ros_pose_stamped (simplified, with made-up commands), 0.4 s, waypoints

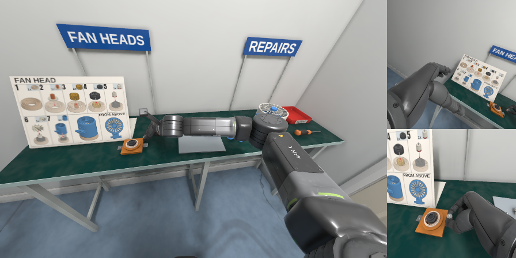R 628 -39 60, 21 60 -77, 94 -34 -1, 4, tips 15 33 124, 16 57 125, 7 45 63, -10 42 56, -22 42 51. L 380 437 284, 58 -64 -50, -80 -56 -22, 96, tips 15 12 123, 21 -106 124, 4 -106 125, -13 -107 122, -28 -104 102. Base. Head -25 32. Camera 153 -36 481, 68 -36 -64, -41 -91 7
right_pose: {position: {x: 0.6285, y: -0.0389, z: 0.0602}, orientation: {x: -0.772, y: -0.539, z: -0.273, w: 0.195}}
right_gripper: {position: 0.0036}
right_thumb: {thumb_x: 0.0148, thumb_y: 0.0326, thumb_z: 0.1237}
right_index: {index_x: 0.0158, index_y: 0.0575, index_z: 0.1253}
right_middle: {middle_x: 0.0067, middle_y: 0.0449, middle_z: 0.0631}
right_ring: {ring_x: -0.0104, ring_y: 0.0421, ring_z: 0.0561}
right_little: {little_x: -0.0220, little_y: 0.0420, little_z: 0.0509}
left_pose: {position: {x: 0.3800, y: 0.4373, z: 0.2844}, orientation: {x: 0.741, y: -0.448, z: 0.479, w: 0.142}}
left_gripper: {position: 0.0960}
left_thumb: {thumb_x: 0.0150, thumb_y: 0.0120, thumb_z: 0.1231}
left_index: {index_x: 0.0211, index_y: -0.1056, index_z: 0.1242}
left_middle: {middle_x: 0.0040, middle_y: -0.1062, middle_z: 0.1253}
left_ring: {ring_x: -0.0126, ring_y: -0.1069, ring_z: 0.1215}
left_little: {little_x: -0.0281, little_y: -0.1044, little_z: 0.1022}
base: {forward: 0.0000, left: 0.0000, turn_left: 0.000}
head: {pan: -0.429, tilt: 0.552}

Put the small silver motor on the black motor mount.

right_pose: {position: {x: 0.6431, y: 0.0187, z: 0.0622}, orientation: {x: -0.772, y: -0.539, z: -0.275, w: 0.195}}
right_gripper: {position: 0.0000}
right_thumb: {thumb_x: 0.0170, thumb_y: 0.0511, thumb_z: 0.1174}
right_index: {index_x: 0.0190, index_y: 0.0386, index_z: 0.1177}
right_middle: {middle_x: 0.0067, middle_y: 0.0451, middle_z: 0.0630}
right_ring: {ring_x: -0.0105, ring_y: 0.0420, ring_z: 0.0565}
right_little: {little_x: -0.0216, little_y: 0.0421, little_z: 0.0506}
left_pose: {position: {x: 0.3800, y: 0.4376, z: 0.2844}, orientation: {x: 0.741, y: -0.448, z: 0.479, w: 0.143}}
base: {forward: 0.0000, left: -0.0001, turn_left: 0.000}
